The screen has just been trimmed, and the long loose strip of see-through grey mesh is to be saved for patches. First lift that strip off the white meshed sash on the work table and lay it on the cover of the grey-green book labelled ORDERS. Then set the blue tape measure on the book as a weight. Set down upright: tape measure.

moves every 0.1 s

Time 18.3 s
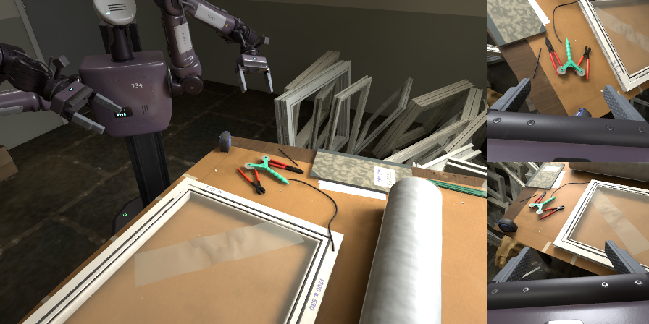C535 R410588428583556498499498400110e290588439 L512599506520572434418475448110e442523510

R500499501 L500500501
R500498501 L500498501
R500495501e500496500 L500495501e500496499
R499491501e500491500 L500491501e500490499
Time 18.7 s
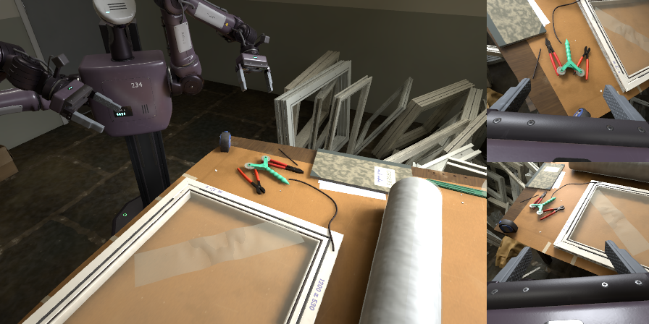C535 R410587428583556499499499400110e290587439 L512598506520573434418475448110e442522510

R499486501e500487500 L500487502e501486499
R500482502e500483500 L499483501e501483499
R500479502e501480499 L500479501e499480499
R500476501e502478499 L500475501e498479500
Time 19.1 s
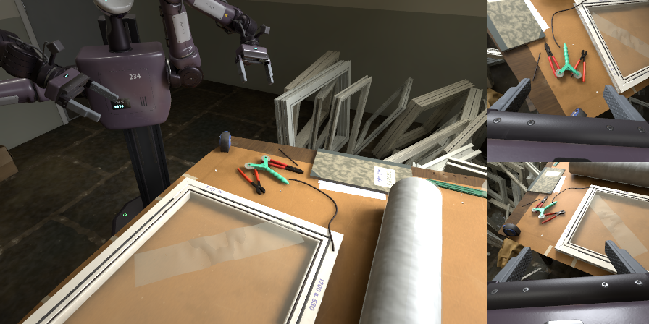C535 R410578428583556499499498400110e290580439 L512590506520573434419475448110e442515510

R500474501e502477499 L500473501e497480500
R500476501e501478499 L500476501e499480500
R500480501e500480500 L499480501e501480499
R500480501e500481500 L499481501e501480499
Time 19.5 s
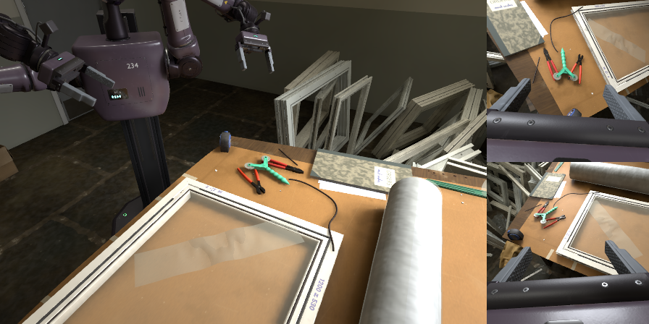C535 R410568428583556499499498400110e290570439 L511579506520573434418475448110e441506510

R500479501e501481499 L500480501e500480499
R500478501e501480499 L500479501e500480500
R499480501e500480500 L500480501e500480499
R499480501e500480500 L500479501e500480499
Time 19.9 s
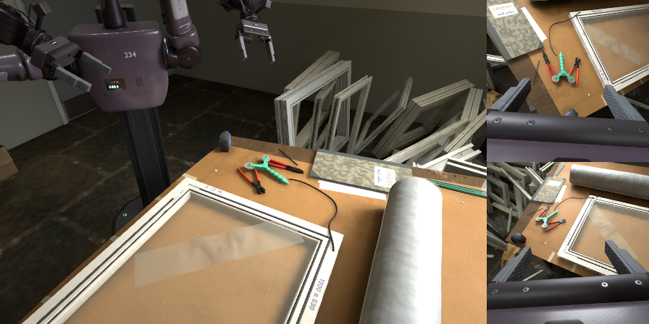C535 R410559428583556499499499400110e290561439 L512570506520573434418475448110e441497510

R500480501e500480500 L500480501e501480499
R500479501e501480499 L499479501e500480499
R500480501e500480500 L499480501e500480499
R500479501e500480500 L500480502e500480499
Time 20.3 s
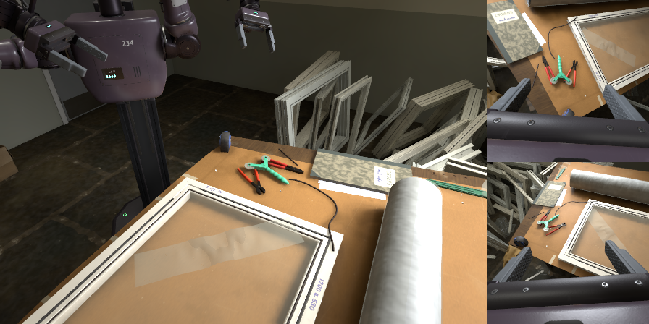C535 R410550428583556499499499400110e290552439 L511561506520573434418475448110e441488510

R500479501e500480500 L500480502e501480499
R500479502e500480500 L500479501e500480499
R499479502e500480499 L500479501e500480499
R499479501e501480499 L500479501e500480499
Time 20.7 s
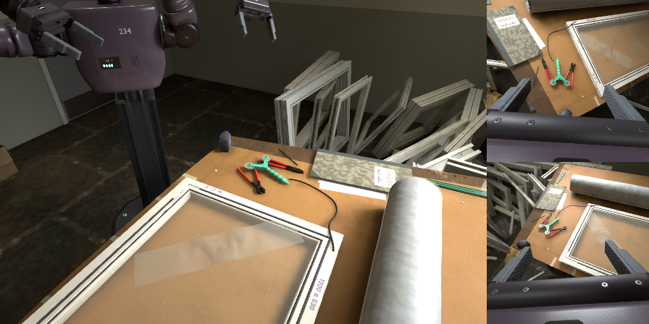C535 R410540428583556499499498400110e290543439 L512552506520573434418475448110e441478510

R500480501e501480499 L499480501e500480499
R500481501e500480500 L499481501e501480499
R500479501e500480500 L500479502e500480499
R500479501e501480499 L500479502e500480499
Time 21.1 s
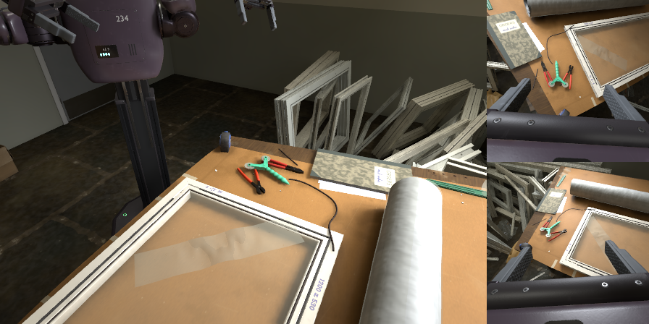C535 R410532428583556499499499400110e290534439 L512543506520573434419475448110e442469510

R500479502e500480500 L500480501e500480499
R499481502e500481500 L500481501e501480499
R499481501e500481500 L500482501e501480499
R500484501e499482500 L500484501e503480498
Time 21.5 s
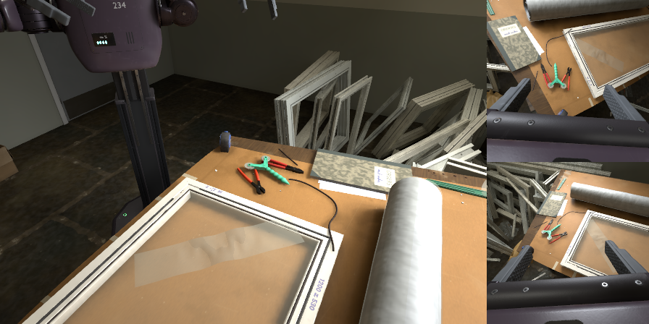C535 R410523428583556499499498400110e290525439 L512535506520573434418475448110e442460510

R500488501e499485501 L500488501e503484498
R500492501e500491500 L500492502e501491499
Le500497499
hold
hold
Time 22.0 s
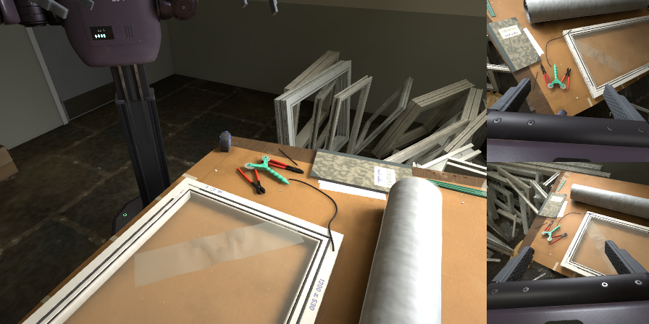C535 R410521428583556499499499400110e289521439 L512532506520573434419475448110e443455510

L501504496502505496460e496501500
L503509491505510492460e495501498
L506514485508515488460e500503488
L508518479510520484500
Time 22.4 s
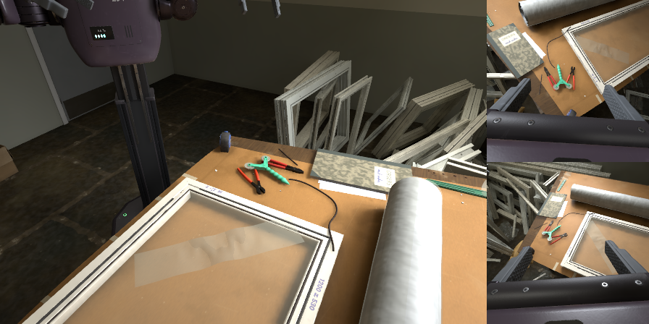C535 R410521428583556498499498400110e289521439 L513536502519575437410488459103e442456508

L509522475511524481460
R500499501 L511524473512527479460
L512524472512529478466
L511524472511530478500e507512476
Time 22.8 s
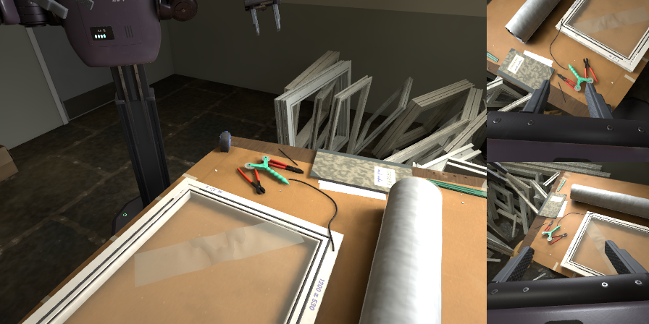C535 R410521428583556499499499400110e289521439 L518547489519581444402522499045e447461494

L511524472510530478500e504507487
L512523472509530478500e506509486
L512522472509531479500e509514479
L512522471509532479500e510517475
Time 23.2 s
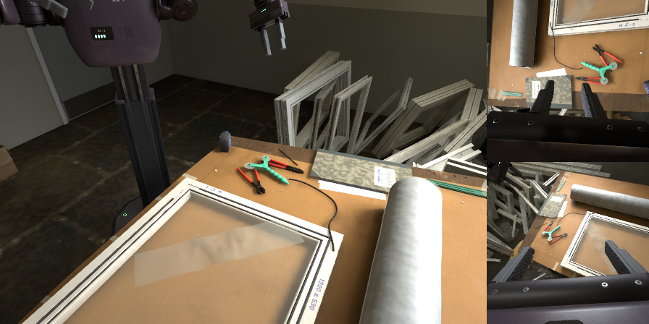C535 R410521428583556498499498400110e289521439 L523558476520583447425547547040e450466487

L512522470509532480500e510518476
L512522470509532480500e509520477
L512522471508532481500e509521478
L511521471507532481500e510522480
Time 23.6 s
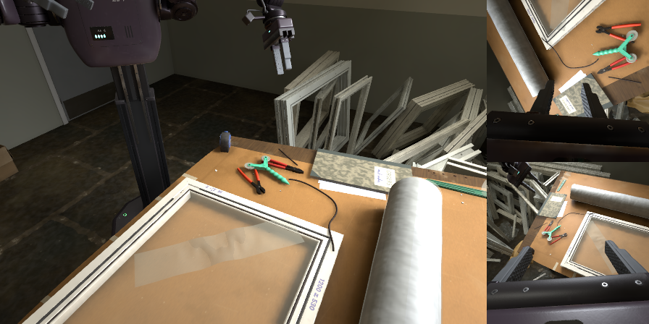C535 R410521428583556499499499400110e289521439 L529568462519584450474554580040e455474477

L511520471507533481500e509522481
L511521471508533482500e509523481
L511521470508533482500e508524482
L510520470508534482500e507528482
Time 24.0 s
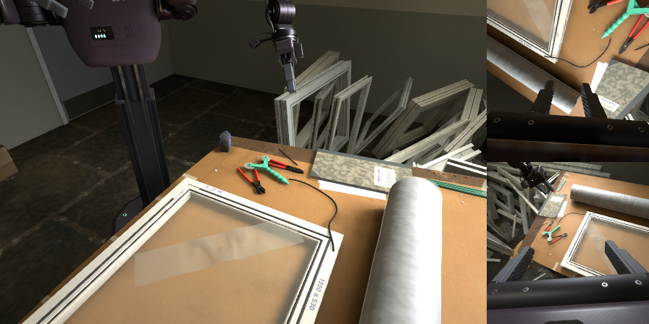C535 R410521428583556498499498400110e289521439 L534578448517585451532543585040e459484469

L509520470508534483500e505532481
L509520470507533483500
L508519470507533483500
L507519470508534483500
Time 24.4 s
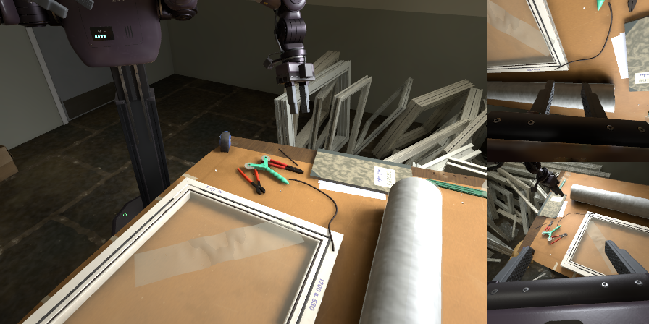C535 R410521428583556499499498400110e289521439 L539587434514587453579519559040e461498462

L505519471507533483500
L504518472507531483500e497537487
L503516472506530483500e490563483
L499516472506530484500e487582487
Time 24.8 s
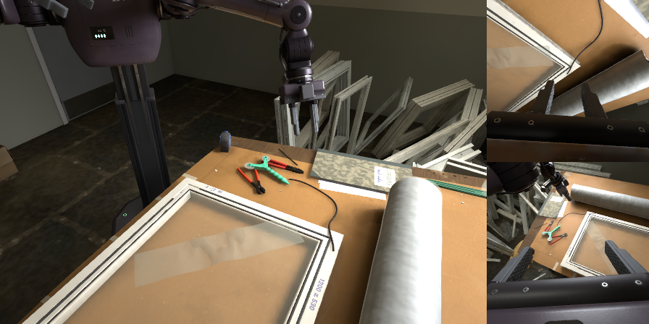C535 R410521428583556498499498400110e289520439 L541596421515589457599490514040e460517456

L493518472507530484500e487584497
L490517473506529484500e491577507
L486517474506529484500e494569514
L482517477506530484500e494561519
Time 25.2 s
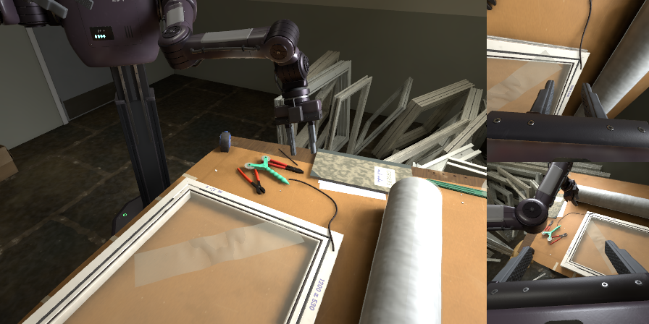C535 R410521428583556499499499400110e289521439 L537604408517590459589468467040e455551458

L479516478506531482500e493554522
L477515479505532481500e490548525
L473514480505533481500e488543526
L472512482504533480500e487538527
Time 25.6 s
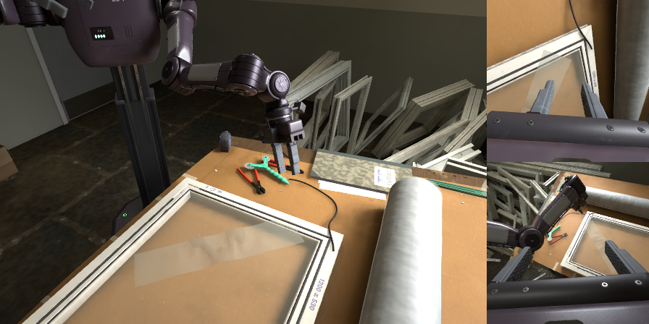C535 R410521428583556499499498400110e289521439 L527612398522589459551454427040e451573468

L470512484504533480500e486535529
L469512485503533480500e488532532
L469512486502532480500e492530535
L469511488501532480500e496527535
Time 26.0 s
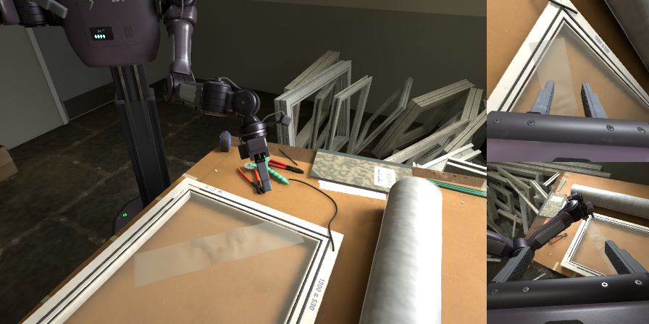C535 R410521428583556499499499400110e289521439 L512618390526584452494452412040e446588483

L469510488500532479500e500523534
L469510488500533479500e505519533
L469509488499533480500e512514531
L468509488498532480500e520511528
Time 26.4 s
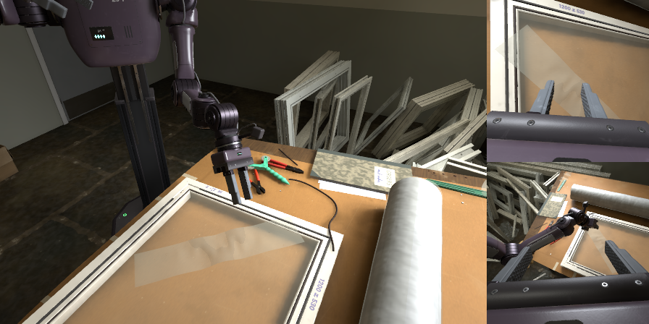C535 R410521428583556499499499400110e289521439 L499623386525578443445463425040e449597499

L469508489497531481500e526507524
L474507491497528483500e528503517
L480505493496522487500e526499511
L485503495497516491500e523497506
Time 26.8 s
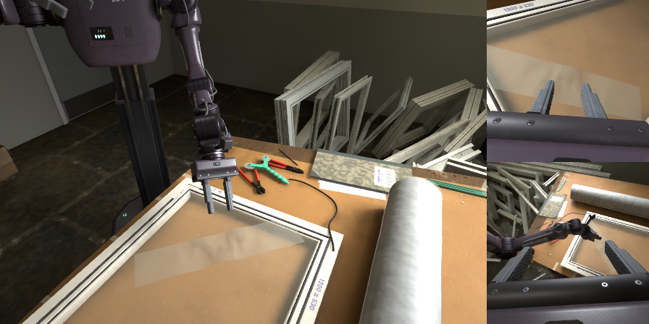C535 R410521428583556499499499400110e289521439 L484628381516570431409484462040e460599508

L491500496498511494500e518496501
L497498498498506497500e510497499
hold
hold
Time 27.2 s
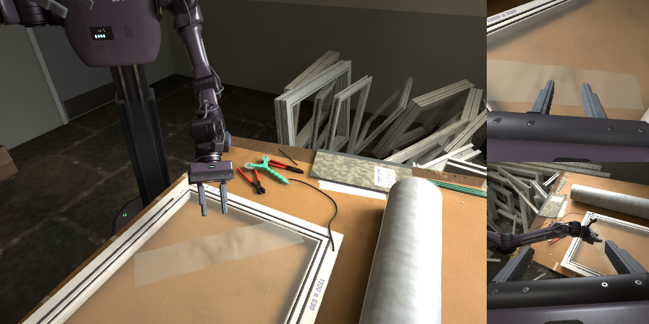C535 R410521428583556499499499400110e289521439 L481629380513568428405489472040e465598510

L501498500
L501501499501500500500
L502508497505499500500e508494487
L504516494509499499500e511490479
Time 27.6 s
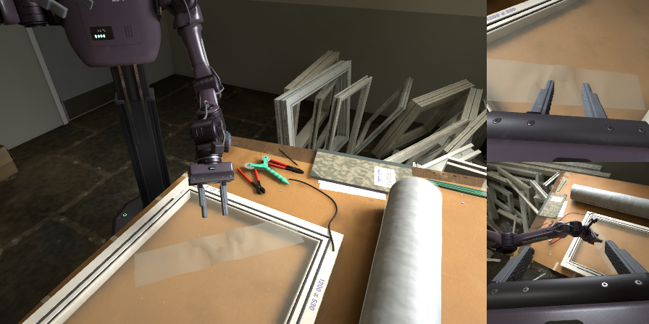C535 R410521428583556499499498400110e289521439 L482631379513571430405490471040e466597507

L506523491512499499500
L506527490514499499500
L505525490514500499500
L504521492512500499500
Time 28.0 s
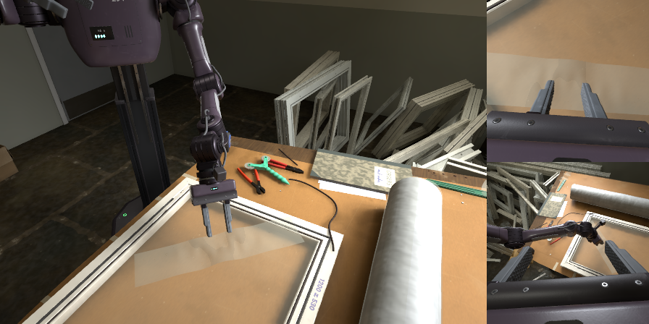C535 R410521428583556499499499400110e289521439 L484642374515583446405497469040e468591494

L503516495507499500500e503484476
L502511496503500500500e504488484
L503509497
L502507497
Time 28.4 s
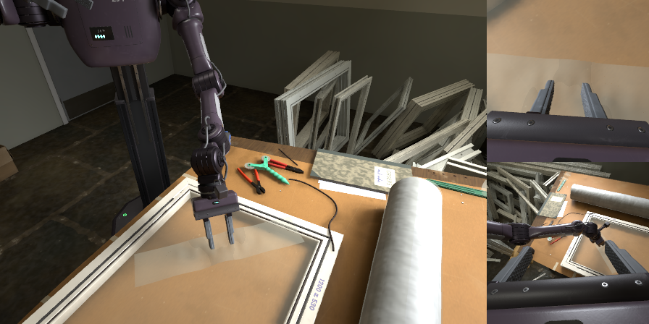C535 R410521428583556499499498400110e289521439 L486649371515587452405500469040e469586487

hold
hold
L500499502500500500490
L500499502500500500490
L500499501500500500490
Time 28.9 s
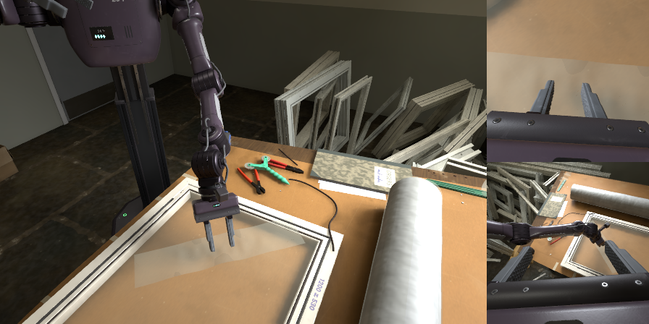C535 R410521428583556499499498400110e289521439 L486650371515587452405500469040e469586486

hold
L500499501500500500490
L500499502500500500490
L500499502500500500490
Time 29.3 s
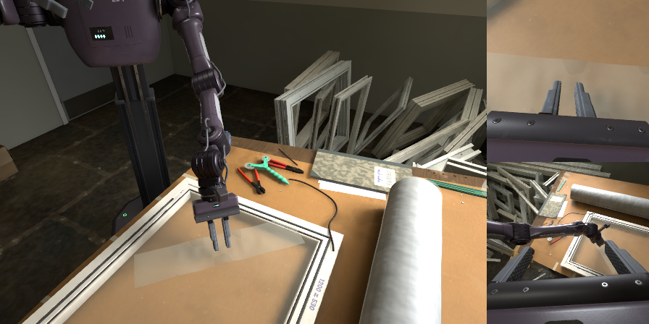C535 R410521428583556499499499400110e289521439 L486650371515587453405500469020e469586486

L501499501499500500490
L501499501
hold
L500499502500500500495
